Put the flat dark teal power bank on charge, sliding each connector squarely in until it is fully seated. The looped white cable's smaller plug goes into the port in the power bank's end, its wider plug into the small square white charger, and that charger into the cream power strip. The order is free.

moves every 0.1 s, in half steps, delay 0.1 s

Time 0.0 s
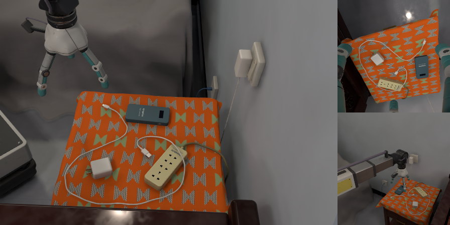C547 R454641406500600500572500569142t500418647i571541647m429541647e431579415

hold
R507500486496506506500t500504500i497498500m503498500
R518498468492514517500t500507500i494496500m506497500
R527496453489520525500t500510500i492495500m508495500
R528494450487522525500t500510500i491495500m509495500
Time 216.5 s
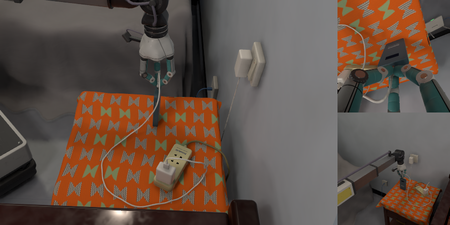C547 R505664430506599491584500555001t500491645i506504645m492505646e476603440

Rt498511494
R502500499t498512494i484496491m523485482
Rt498512494
Rt498512494
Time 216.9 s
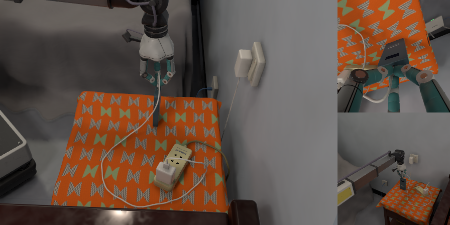C547 R505664430506599491584500555001t500491645i506504645m492505646e477603440

Rt498512494
Rt498512494
Rt498512494
Rt498512493
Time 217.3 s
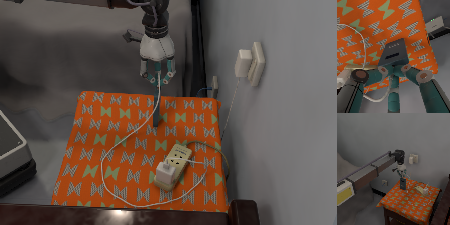C547 R505664430506599491584500555001t500491646i506504645m492505646e477603440

Rt498512493
Rt498512493
Rt498511493
R499500498t498511493
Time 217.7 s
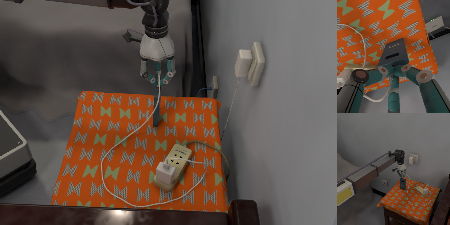C547 R505664430506599491584500555001t500491645i506504645m492505646e477603440

Rt498511493i484497491
Rt498512494m523485481
Rt498512494
Rt498511494
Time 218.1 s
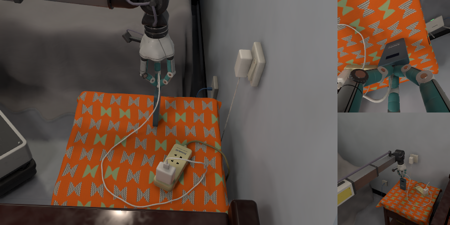C547 R505664430506599491584500555001t500491645i506504645m492505646e477603440

Rt498512493i485497491
Rt498512493
Rt498512493
R500502500t498511494i485497492
R500504500t498511494
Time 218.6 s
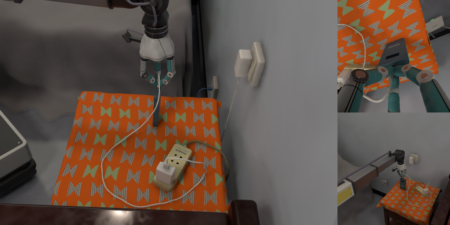C547 R505664430506599491584500555001t500491645i506504645m492505646e477603440

R500506500t498511494
Rt498511494
R500500500t498511494
Rt498511494
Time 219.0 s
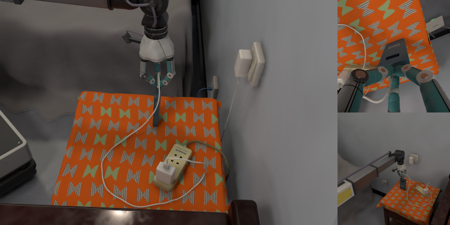C547 R505665430506599491584500555001t500491645i506504645m492505646e477604440

Rt498511494
Rt498511494
Rt498511494
Rt498511493
R500498500t498511493
Rt498512493
Rt498512494
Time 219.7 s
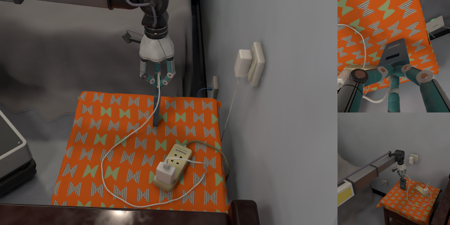C547 R505665430506599491584500555001t500491645i506504645m492505646e477604440

Rt498512494
Rt498512494
Rt498512493
Rt498512493
Rt498512493
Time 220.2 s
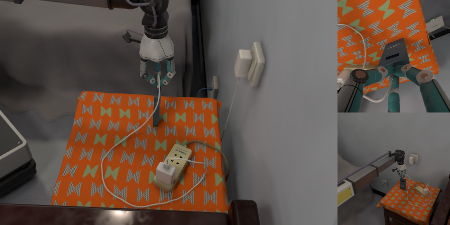C547 R505665430506599491584500555001t500491645i506504645m492505646e477604440

Rt498512493
Rt498512493
Rt498512493
Rt498512494
Rt498512494
Rt498512493m522484481
Rt498512493
Rt498512493
Rt498512493
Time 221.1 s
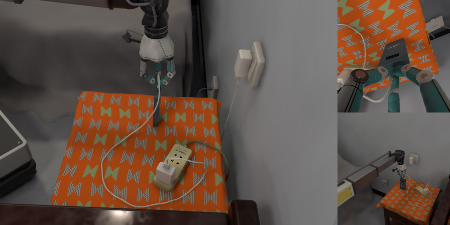C547 R505665430506599491584500555001t500491645i506504645m492505646e477604440

Rt498512493
Rt498512493
Rt498512493
Rt498512493
Rt498512493
Rt498512493
Rt498512493
Rt498512493
Rt498512493
R500500500500504500500t498512493
R500500500500506500500t498512494
R500500500500506500500t498512494
Rt498512494i486498493
Rt498512493
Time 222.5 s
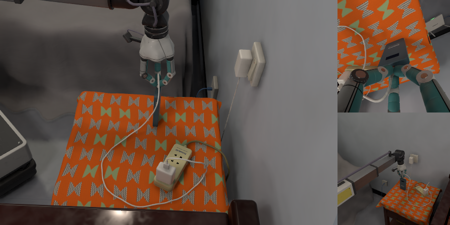C547 R505665430506599491586500552001t500491645i506504645m492505646e477604440

Rt498512493
Rt498512493
Rt498512493
Rt498512493
Rt498512493
R500502500t498512493
R500504500t498512493
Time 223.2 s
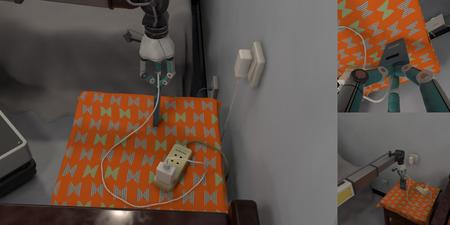C547 R505665430506599491586500552001t500491645i506504645m492505646e477604440

R500506500t498512493
Rt498512493
R500500500t498511493
Rt498511494
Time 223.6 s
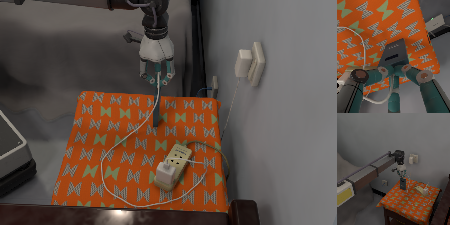C547 R505665430506599490586500552001t500492645i506505645m492505645e477604440

Rt498511494
Rt498512494
Rt498512494
Rt498512494
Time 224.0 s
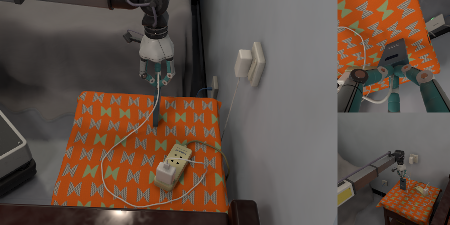C547 R505665430506599490586500552001t500491645i506505645m492505645e477604440

Rt498512493i486497492
R502498499t498512493
Rt498512493
Rt498512493
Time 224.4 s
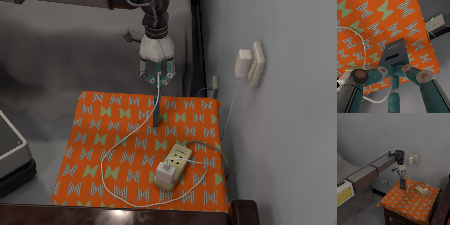C547 R505665430506599490586500552001t500491645i506505645m492505645e477604440

Rt498512493
Rt498512493
Rt498512493
Rt498512493
Rt498512493
Rt498512493
R500500500502500499500t498512493
R500500500504500500500t498512493
R499500498504500500500t498512493
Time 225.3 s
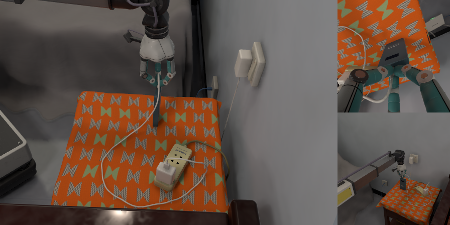C547 R505665430506599491586499552001t500491645i506505645m492505645e477604440

R499500498506500499500t498512493
R499502498506500499500t498512494
R499502498506500499500t498512494
R499500498506500499500t498512494
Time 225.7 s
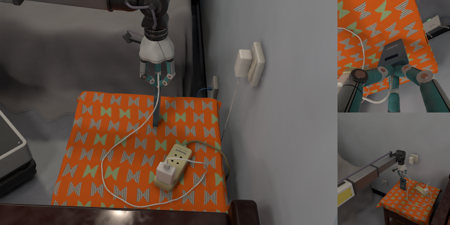C547 R505665430506600495586497551001t500491645i506505645m492505645e477604437

Rt498512494
Rt498512494
Rt498512493
Rt498512493m522483481
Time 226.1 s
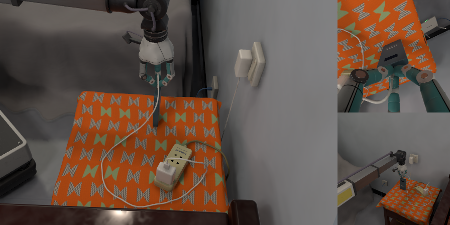C547 R505665430507600498586496551001t500491645i506505645m492505645e476604436

Rt498512493
Rt498512494
Rt498512494
R502500499t498512494
R502498499t498512493
Rt498512493
Rt498512493
Rt498512493
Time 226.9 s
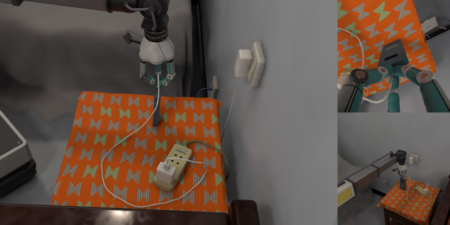C547 R505665430507600498586496551001t500491645i506504645m492505645e477603436

Rt498512493
Rt498512493
Rt498512493
Rt498512493
Rt498512493
Rt498512493
Rt498512493
Rt498512493
Rt498512493
Rt498512493
R500498500t498512493
Rt498512493
R500496500t498512493
Rt498513493
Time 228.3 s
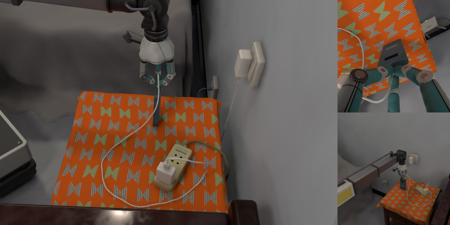C547 R505665430507600498586496551001t500491645i506504645m492505645e477603436

Rt498513493i486496492
Rt498513493
Rt498513493i486496493
Rt498513493
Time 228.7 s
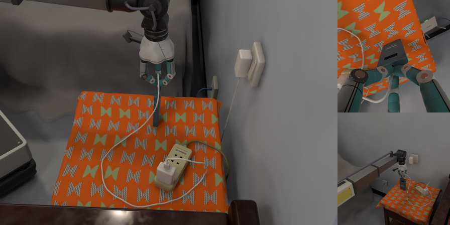C547 R505664430507600498586496551001t500491645i506504645m492505645e477603436

Rt498513493
R500502500t498513493
R500504500t498513493
Rt498513493
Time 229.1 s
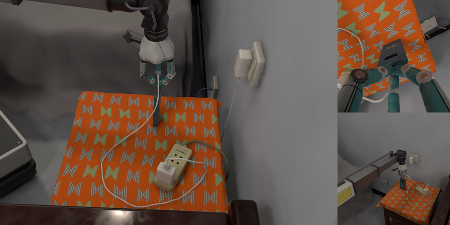C547 R505664430507600498586496551001t500491645i506504646m492505645e477603436

Rt498513493
Rt498513493m522484482
Rt498513493
Rt498513493
Rt498513493
Rt498513493
R500502500t498513493
Rt498513493
Rt498513493
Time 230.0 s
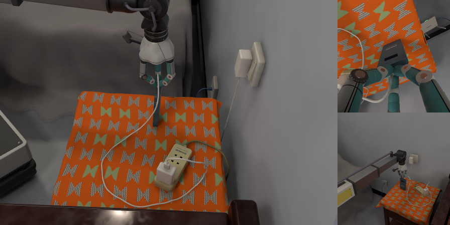C547 R505665430507600498586496551001t500491645i506504646m492505645e477603436

Rt498513493
Rt498513493i486496492
Rt498513493
Rt498513493
R500502500t498513493
R500504500t498513493
R500504500t498513493
Rt498513493
Rt498513493
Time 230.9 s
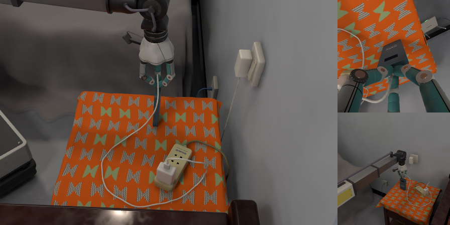C547 R505665430507600498586495551001t500491645i506504645m492504645e477604436

Rt498513493
Rt498513493
Rt498513493
Rt498513493
Rt498519488i479492486m531479470
Rt498520487i478491484m532479468
Rt498520487
Rt498520487m529480472
Rt498520487
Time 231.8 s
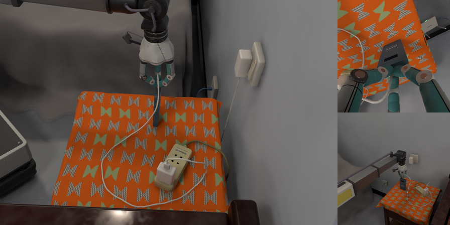C547 R505665430507600498586496551000t500491645i505504645m492504645e477604436

Rt498520487
Rt498520487
R500502500t498520487
R500504500t497520487
R500506500t497520487i479491485
R500508500t497520488
Rt497520488
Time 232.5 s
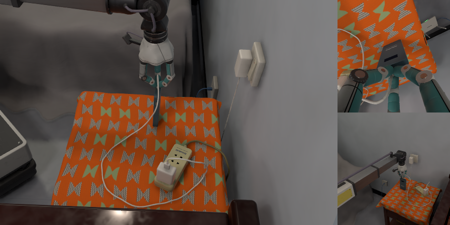C547 R505666430507600498586495551000t500491644i505504645m492505645e476605436

R502500499t497520487
Rt497520487
Rt497520488
R500500500t497520488
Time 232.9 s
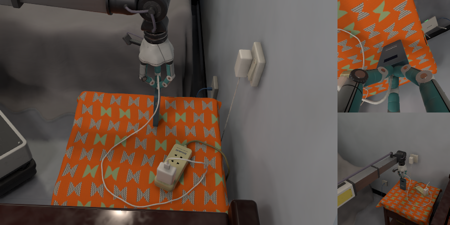C547 R505666430507600498586496551000t500491645i505504645m492504645e477605436

Rt497520488
Rt497520487
R500502500t497520487i480491486
R500504500t497520487
R500506500t497520487
R500506500t497520487
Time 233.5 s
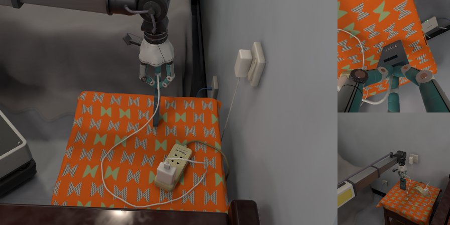C547 R505666430507600498586496551000t500491645i505504645m492504645e477605436

R500506500t497520488
Rt497520488
Rt497520488
R502502499t500521486i474485477m528483477
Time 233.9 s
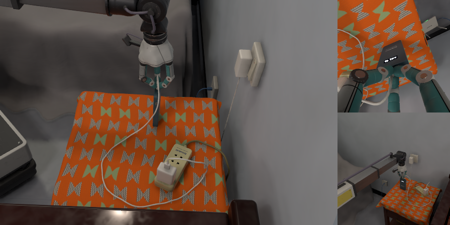C547 R505667430507600498586495551000t500491644i505504645m493505645e476606436

hold
hold
hold
hold
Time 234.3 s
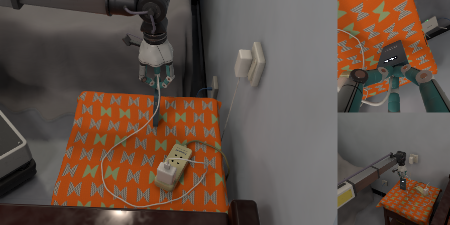C547 R505667430507600498586495551000t500492644i505503644m493505645e476606436

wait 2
R502498499
R502496499
hold
Rt500518489i477487481m526483478
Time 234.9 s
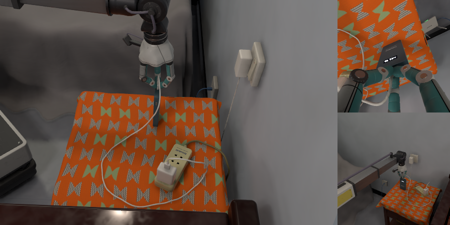C547 R505667430507600498586496551000t500492644i505503644m493505645e476605436

Rt500513493i483491488m520486485
hold
Rt500514492i482491487
Rt500512494i485493490m517489489
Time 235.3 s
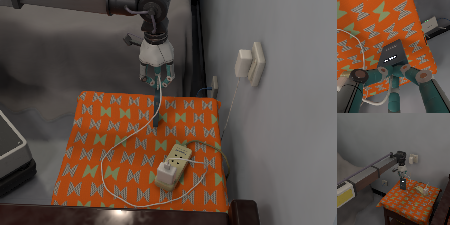C547 R505667430507600498586496551000t500491645i505503644m493505645e477605436

Rt500505498i494497497m507495496
Rt500499500i501500500m500500499
Rm500500499
Ri500500499m500500499
Rt500499500i500500499m499500500
Rt500498500i502501500m498501500
Rt500493500i507505500m494503500
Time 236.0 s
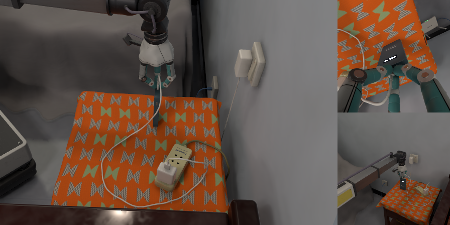C547 R505667430507600498586496551005t500489645i507504645m490507646e476605436

Rt500492500i509505501m494503500
Rt500494501m495502501
Rt500498501i504502502
hold
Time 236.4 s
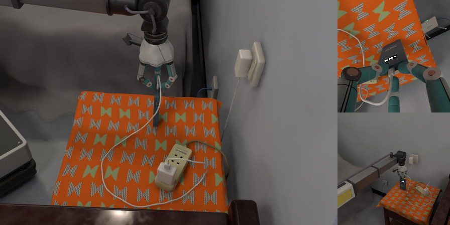C547 R505667430507600498586496551021t500481646i515508645m485510646e476605436

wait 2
R500498500
R500492500e500492500
R500480500e500482500
R500474500i500501500e500476500
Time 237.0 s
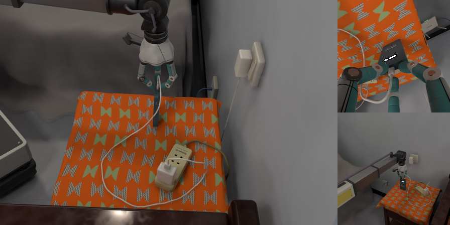C547 R505666430507600498586496551022t500481646i516509647m484510647e477605436

R500482500e500482500
hold
hold
hold
R499500498500498500500t500499500m499500500
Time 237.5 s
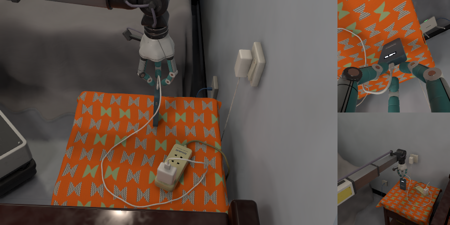C547 R505663430507600498586496551022t500481646i516510647m484510647e477601436

R499498498499486498500t500496500i504502500m496502500
R498498501499472498500t500492500i507503500m493504500
R498498501497464497500t500490500i509505500m491505500
R500500500497462497500t500489500i510506500m490506500
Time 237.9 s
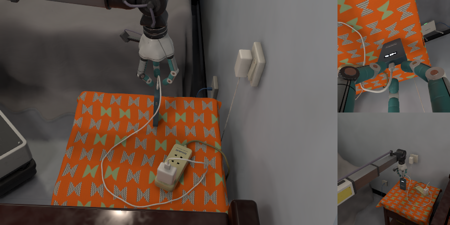C547 R505662430508600498578495562032t500476646i521512647m480512647e476601436

R500500500497462497500t500489500i510506500m490506500
R500500500497464497500t500489500i510506500m490506500
R497500499497464497500t500489500i510506500m490506500
R497498499497464497500t500489500i510506500m490506500
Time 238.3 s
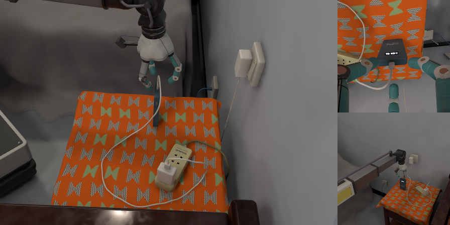C547 R505662430511599498558495581059t500462646i532519647m468519647e474601436

R496498500497464493500t500489500i510506500m489506500
R494496501495466489500t500489500i511506500m489506500
R487494501493468485500t500491500
R487492501493468484500t500495500m495503500
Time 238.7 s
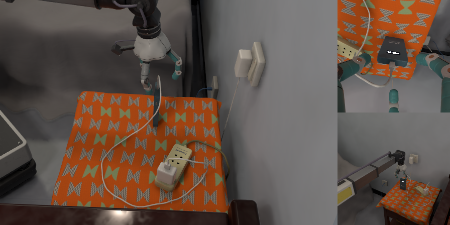C547 R504662430517599498535496593087t500448646i544526647m455526647e470601436

R485490500493470484500
R485490500490470483500
R483488501489470481500i501501500
R483488501489470481500
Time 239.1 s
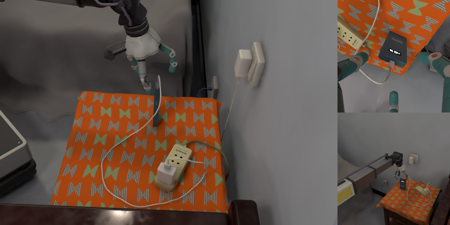C547 R502660430530595497513499599094t500445646i547527647m452528647e460601436

R482486499488470483500
R483484501486472482500
R481482502486472482500
R481482502484472483500
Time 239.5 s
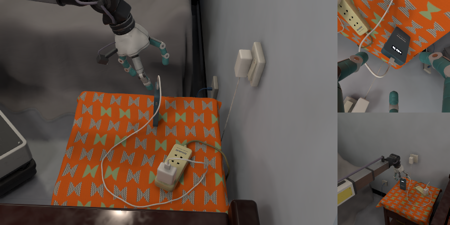C547 R498657430543590496492508599095t500445646i548528647m452528647e449601437

R480482500484472483500
R480480500483474481500
R478478499481474482500
R478480501481476482500
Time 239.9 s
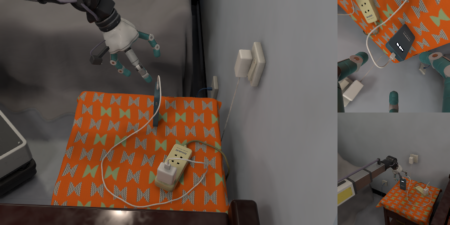C547 R495653430554584496474522594095t500445646i548528647m452528647e438601438

R487486499488486488500
hold
hold
hold
R500500500
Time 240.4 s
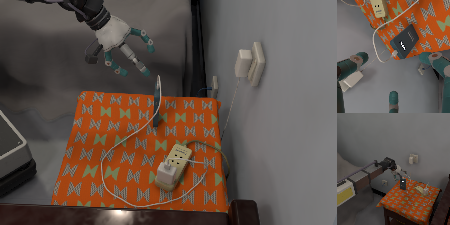C547 R492650430561579495468530590095t500445646i548528647m452528647e431601438

R500508500e503506501
R500522500e503522501
R500540500e503536501
R500552500e504546500
R500562500e509546500
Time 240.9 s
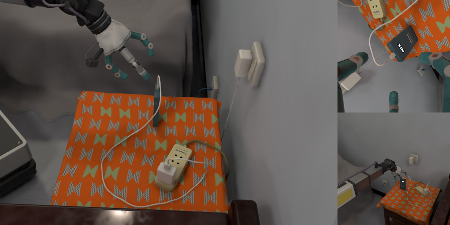C547 R492655430560580495468530590095t500445646i548528647m452528647e431606438

R500558500e506546499
R500554500e503546501
R498554501498500496500e500546500
R500554500e503546501
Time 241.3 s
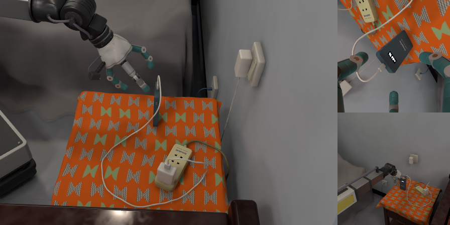C547 R492665430559581495467529590095t500445646i548528647m452528647e432616438

R500552500e500546500
R500542500e496546500
R500526500e493532499
hold
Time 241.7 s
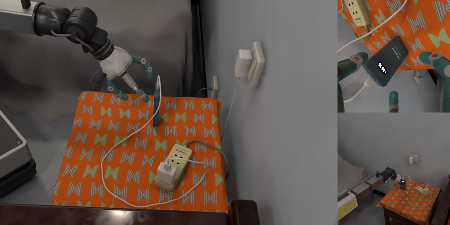C547 R492675430559580494468530590095t500445646i548528647m452528647e431626439

hold
hold
hold
R508500499500498500500
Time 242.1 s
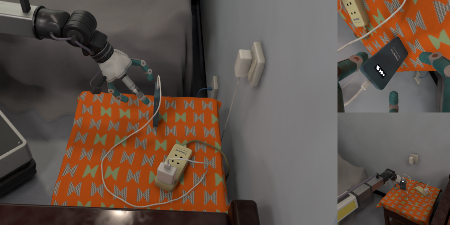C547 R493676430560580494468531590095t500445646i548528647m452528647e431627439

R518500496500496500500
R523500496500496500500
R523500496502496499500
R523500496502496499500
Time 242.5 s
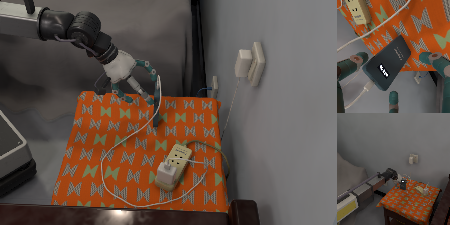C547 R496676430560580496466530589095t500445646i548528647m452528647e434627438

R521500497500496500500
R513500499
hold
hold
